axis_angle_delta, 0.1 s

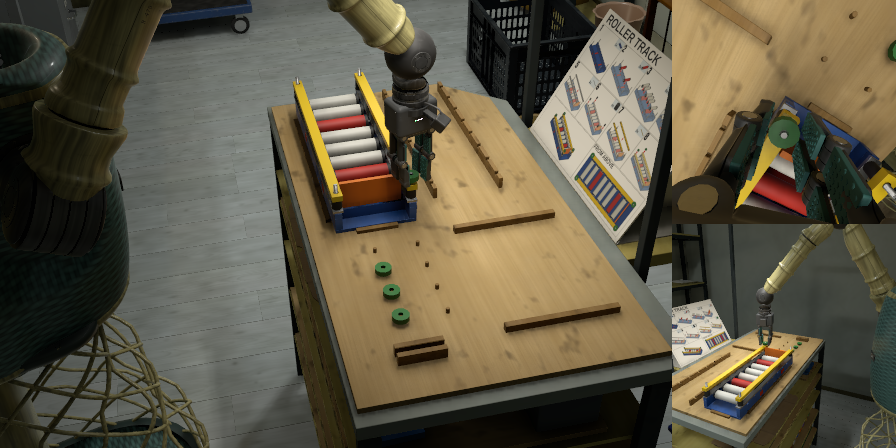R 691 -193 120, 0 -1 -100, -100 1 0, 31. Base. Camera 11 -1339 989, 33 73 -60, 89 -45 -5

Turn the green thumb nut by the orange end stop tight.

position: 0.0 0.0 0.0; rotation: 0.03 0.05 1.00 0.5; gripper: 3.6
base: 0.0 0.0 0.0
